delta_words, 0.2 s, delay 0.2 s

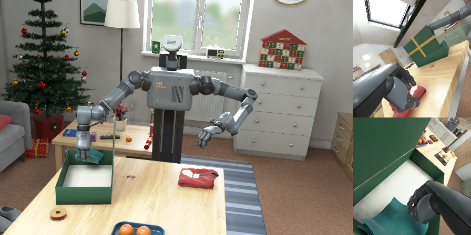R -392 823 1627, -3 97 24, 13 24 -96, 0, tips 17 45 120, 25 58 124, 6 57 123, -13 54 121. L 194 793 1800, -37 87 -31, 58 48 66, 27, tips 17 -25 124, 26 -69 124, 6 -69 124, -15 -69 121. Base. Camera 917, 2 34 94, 100 -7 0

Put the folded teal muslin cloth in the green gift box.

R right 1 down 9 near 6 tipaway 0t504519490i499484493m500494497r500500500 L right 0 close 1t500501500i500500500m500500500r500501500 B500500500
